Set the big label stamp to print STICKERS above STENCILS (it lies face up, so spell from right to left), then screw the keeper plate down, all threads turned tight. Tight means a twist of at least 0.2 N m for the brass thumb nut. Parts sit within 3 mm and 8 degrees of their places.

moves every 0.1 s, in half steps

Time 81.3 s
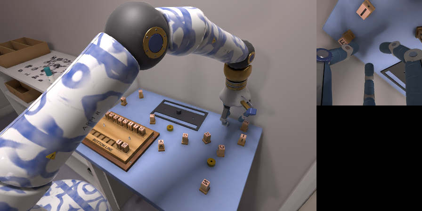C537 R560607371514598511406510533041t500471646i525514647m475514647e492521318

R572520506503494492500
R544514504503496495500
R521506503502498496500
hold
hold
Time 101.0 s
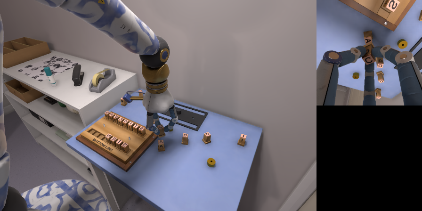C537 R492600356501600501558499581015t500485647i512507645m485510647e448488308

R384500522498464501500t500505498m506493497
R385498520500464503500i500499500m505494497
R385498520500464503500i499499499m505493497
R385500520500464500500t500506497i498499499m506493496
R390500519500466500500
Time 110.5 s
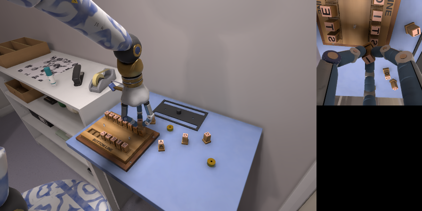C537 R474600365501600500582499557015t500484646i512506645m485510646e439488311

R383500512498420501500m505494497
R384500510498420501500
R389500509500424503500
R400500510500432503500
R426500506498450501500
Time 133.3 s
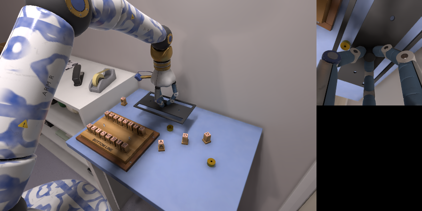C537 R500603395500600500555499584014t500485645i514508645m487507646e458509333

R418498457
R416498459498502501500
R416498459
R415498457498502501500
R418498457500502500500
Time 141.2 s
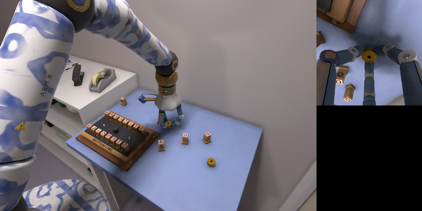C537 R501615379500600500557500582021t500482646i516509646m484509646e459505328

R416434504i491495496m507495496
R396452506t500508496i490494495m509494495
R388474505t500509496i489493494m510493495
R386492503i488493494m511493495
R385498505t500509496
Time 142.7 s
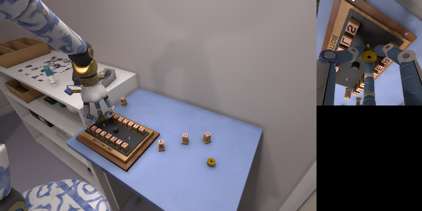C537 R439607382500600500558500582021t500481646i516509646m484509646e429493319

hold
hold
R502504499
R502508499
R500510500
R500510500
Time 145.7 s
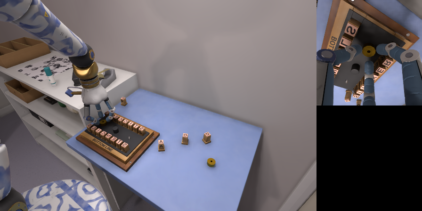C537 R439608382500600500558500581030t500477646i520512647m480511647e429494320

hold
R500502500500454500500t500504501i495497500m505497500
R500504500500408500500
R502502499500392500500t500504501i495497500m505497500
R499500498500390500500t500503499i497498499m503498499
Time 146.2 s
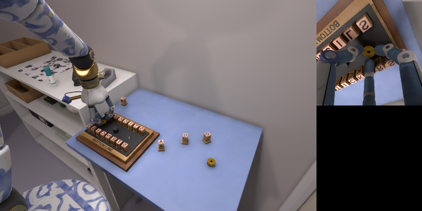C537 R439609382500600500508500600021t500481647i516509647m484509647e433493320

R499500498498390501500t500507497i492495496m508496496
R500500500498392501500t500502500i499500500m501500500
R500500500498390501500
R500500500500390500500i503502502
R500500500501392502500t500499500
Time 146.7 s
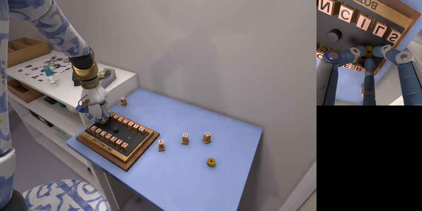C537 R439609382500600500418500557016t500484647i513508646m487508646e441494320

R500500500500390503500
R500500500500392500500e521502500
R500500500500392500500
R499502498500390500500
R500504500501398502500
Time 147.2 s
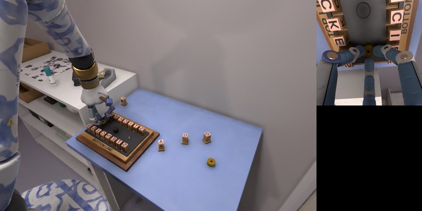C537 R439609382500600500409500459016t500483646i514508647m486508647e448495320

R500508500501442502500
R500510500500496500500
R500508500499554498500
R500508500500598500500
R500506500500616500500i502500501
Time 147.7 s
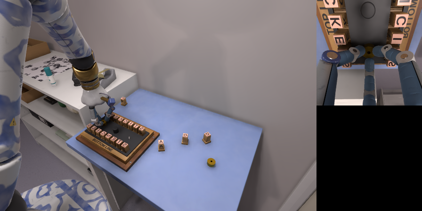C537 R439610382500600500409500459016t500483646i513508646m486509647e448495320

R500506500500620500500
R500506500500620500500m499499500
R502506499499618498500i502502502
R500506500499618498500
R500506500500620500500t500500501
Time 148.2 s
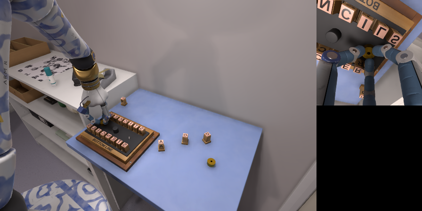C537 R439610382500600500429500571017t500483646i514507646m485509647e440494321

R500506500502620499500i502503502e462500502
R500504500502620499500
R500504500500620500500
R500504500500622500500i499501500
R498504501500622500500i499500499m501498499
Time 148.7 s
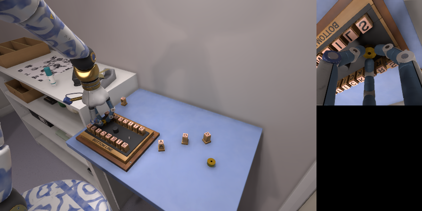C537 R439610381500600500531500595019t500484647i516510648m485509647e431494321

R498504501502620499500i498500499
R500504500502618499500i498499499
R500504500502618499500
R500504500500620500500
R501504502500620500500i497498499m502498500
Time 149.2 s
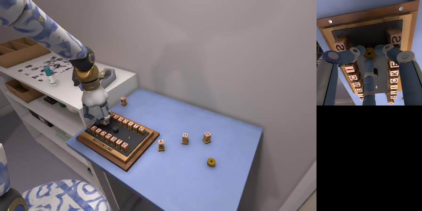C537 R439611381500600500599500516019t500484647i516510647m485509647e423495322

R501502502502620499500
R500502500502620499500
R500504500502620499500i497498499e454516505
R500504503500614500500m502498499
R500504503499570498500t500500499
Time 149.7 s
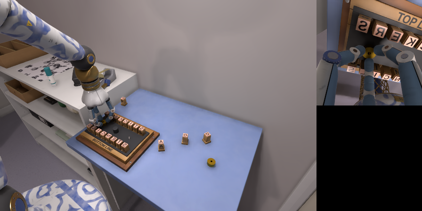C537 R439611381499600500560500420018t500483647i515509647m485508647e414498322

R501502502500526497500i496498498
Rm503498498
hold
R500502503500500500500
R498496501500492500500
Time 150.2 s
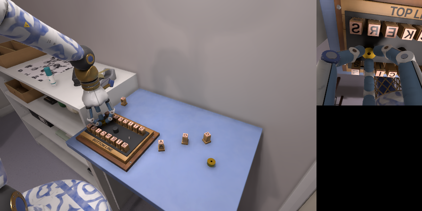C537 R439611381500600500552500414018t500483646i514508647m485508647e412499323

R500490500501478502500
R500492500501444502500t500503499i495497498m506497498
R500498500500412500500t500500501i502501501m499501501
R500500500500396500500
R500498500498392501500t500499501
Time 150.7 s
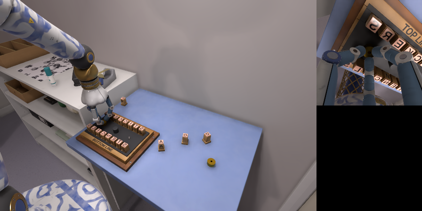C537 R439610382500600500591500459014t500484647i513508646m487507646e418496321

R500498500498392501500
R500500500500394500500
R500500500500394500500
R500500500500392500500
R500500500498392501500
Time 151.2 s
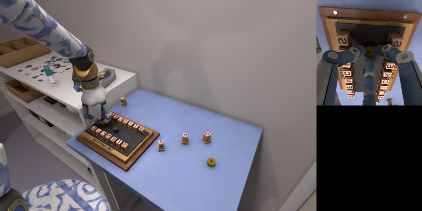C537 R439609382501600500583499556016t500483647i514508647m486508646e426494321

R500500500498392501500
R500500500498394501500
R500500500500394500500
R500500500501394502500e520498499
R500500500498392501500
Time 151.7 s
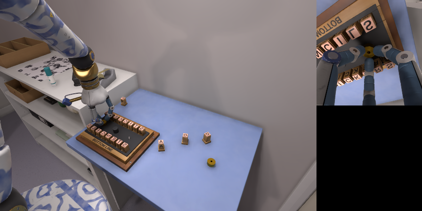C537 R439609382500600500496500600017t500483647i514508647m486508646e433493320

R500500500498392501500
R500500500500392500500
R499498498500392500500
R499500498500392500500
R500500500498392501500
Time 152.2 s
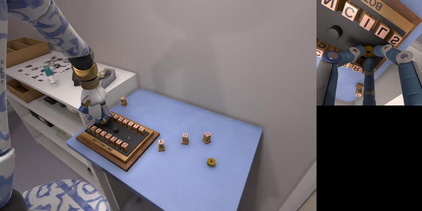C537 R439609382501600500413500548017t500483647i514508647m486508646e440494320

R500500500498394501500
R500502500501394502500
R500504500501402502500
R502506499500444500500
R500510500500496500500
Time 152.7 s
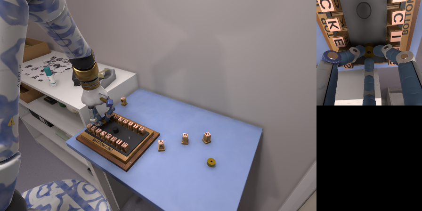C537 R439610382500600500406500466016t500484647i514509647m486508646e447495320

R500508500500554500500
R500508500500596500500
R500508500500614500500m499500500e464500505
R499508498500620500500
R499506498500622500500t500499500
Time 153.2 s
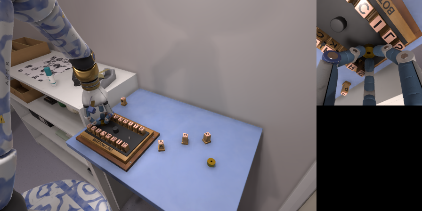C537 R439610382500600501410500544016t500484646i514508646m486508646e441494321

R500506500500620500500
R500506500500620500500
R500506500500618500500
R500506500500618500500
R500506500500620500500
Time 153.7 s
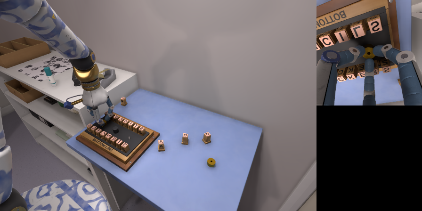C537 R439611382500600500498500600017t500483646i514508646m485509646e433494321

R499506498500620500500t500500501m500499501
R500504500500620500500i501501501
R500504500500620500500
R500506500502622499500e460508506
R500506500502620499500i500501501
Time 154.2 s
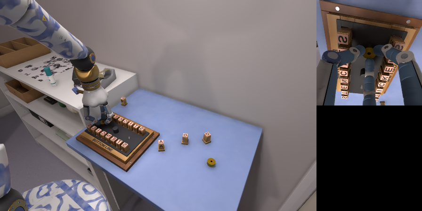C537 R439611381500600500588500547018t500483647i515508647m485509647e425495322

R500504500500620500500m500498499
R500504500500620500500m501497499
R500504500500620497500
R500504500500620497500
R501504502500620500500i499500500m501497499
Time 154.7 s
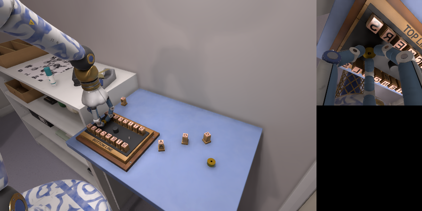C537 R439611381500600500582500443018t500483647i515509647m485509647e416497322

R501504502500620500500
R501504502502612499500i498500499
R501504502502570499500
R501504502502528499500
Rt500501499m502497499
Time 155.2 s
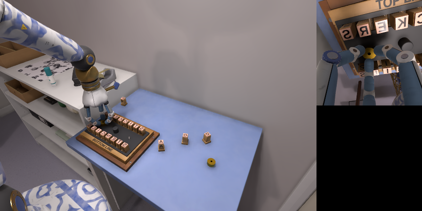C537 R439611381500600500521500402019t500483647i515509647m485509647e409500323

R500502500500502500500i498499499
R500502500500500500500m503497499
R501496502500492500500
R501492502500476500500
R501492502500440500500e512492495
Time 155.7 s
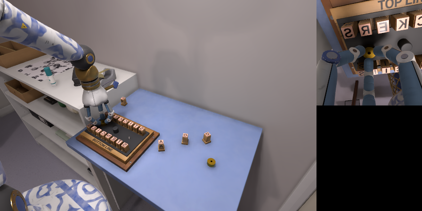C537 R439610381500600500526500404017t500483646i514509646m485507647e410499322

R500496500500406500500i500499500m502500499
R500498500500390500500i501500500
R500500500500386500500m500502500
R498500501498386501500m498502501
R500500500498386501500
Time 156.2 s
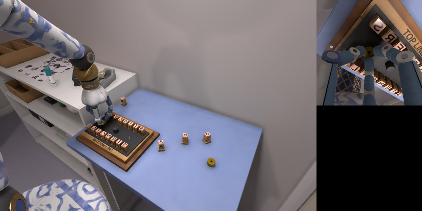C537 R439610382500600500596500472015t500484646i514508646m487508646e418496322

R500500500500386500500
R499500498500386500500
R500500500498386501500
R500500500498386501500
R500500500500386503500
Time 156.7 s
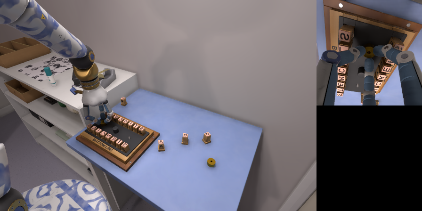C537 R439610382501600500577500564017t500484646i514508646m486508647e427494321

R500500500498386501500
R500500500500388500500e521498497
R500498500500386500500
R499498498498386501500
R500500500498388501500
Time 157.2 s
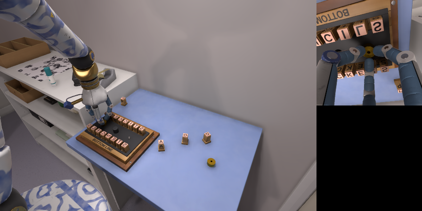C537 R439609382500600500469500595017t500484646i514508646m486508647e434494320

R500502500500388500500
R500500500501386502500
R500500500498386501500
R502500499498386501500
R500502500500386500500e523502499
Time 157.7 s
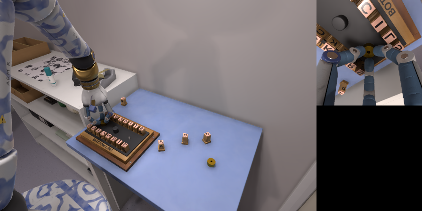C537 R439610382500600500402500519017t500484646i514508646m486508647e443494320

R499504498501394502500
R499506498500440500500
R502508499500494500500
R500508500500554500500t500499501
R500508500500596500500i500500501
